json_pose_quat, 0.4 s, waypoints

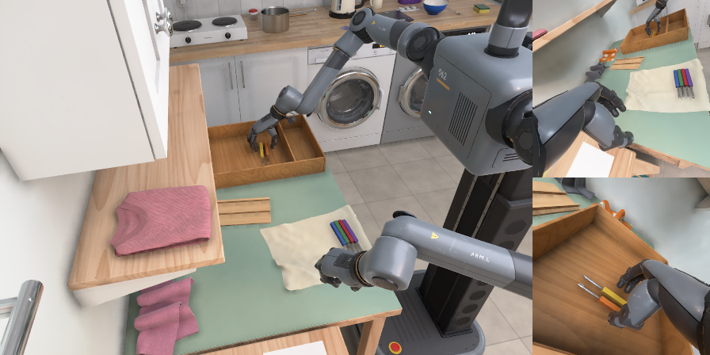R 536 -467 859, 0 0 -100, 100 -8 0, 48, tips 17 14 123, 26 79 125, 6 79 125, -15 79 121. L 464 254 981, -14 -11 -98, -67 75 1, 40, tips 17 -19 123, 26 -75 125, 6 -75 125, -13 -40 67. Base. Camera 681 720 1699, -9 -76 -64, -99 16 -5
{"right": {"position": [0.536, -0.467, 0.859], "rotation": [0.002, 0.736, 0.677, -0.001], "gripper": 0.048, "thumb": [0.017, 0.014, 0.123], "index": [0.026, 0.079, 0.125], "middle": [0.006, 0.079, 0.125], "ring": [-0.015, 0.079, 0.121]}, "left": {"position": [0.464, 0.254, 0.981], "rotation": [0.084, 0.355, -0.931, 0.028], "gripper": 0.040, "thumb": [0.017, -0.019, 0.123], "index": [0.026, -0.075, 0.125], "middle": [0.006, -0.075, 0.125], "ring": [-0.013, -0.040, 0.067]}, "base": [0.000, 0.000, 0.000]}

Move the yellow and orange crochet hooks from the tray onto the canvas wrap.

{"right": {"position": [0.536, -0.466, 0.842], "ring": [-0.016, 0.078, 0.121]}, "left": {"rotation": [0.084, 0.355, -0.930, 0.029], "thumb": [0.017, -0.018, 0.123], "ring": [-0.013, -0.041, 0.066]}}
